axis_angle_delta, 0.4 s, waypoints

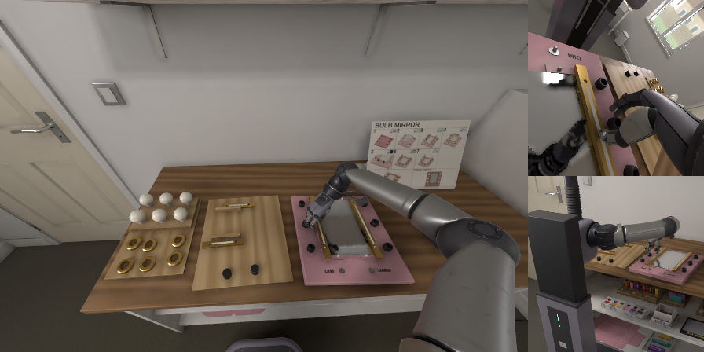R 465 -204 60, -1 0 -100, -50 87 1, 34, tips 13 16 104, 20 62 105, 5 63 105, -8 34 55. Base. Head -3 43. Camera 134 -6 599, 73 -4 -68, -5 -100 0

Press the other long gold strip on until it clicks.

position: -0.4 0.3 -1.4; rotation: 0.00 -0.09 1.00 5.3; gripper: 3.4; thumb: 0.0 0.0 0.0; index: 0.0 0.0 0.0; middle: 0.0 0.0 0.0; ring: 0.0 0.0 0.0
base: 0.0 0.0 0.0
